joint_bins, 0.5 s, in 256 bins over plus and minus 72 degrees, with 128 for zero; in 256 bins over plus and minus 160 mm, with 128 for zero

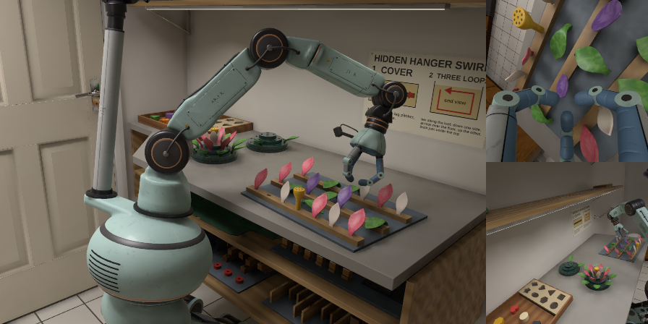R joints 54 32 78 -8 86 -37, 220 -426 85, -45 13 -88, 85 -25 -47, 24, tips 0 -20 133, 17 10 133, -17 10 132. Torso joints 167. Base. Camera -830 -818 499, 77 55 -32, 59 -81 2

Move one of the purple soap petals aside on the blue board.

129 127 138 127 119 128 44 128 128 128 128 128 128 128 128 128 128 128 128 128
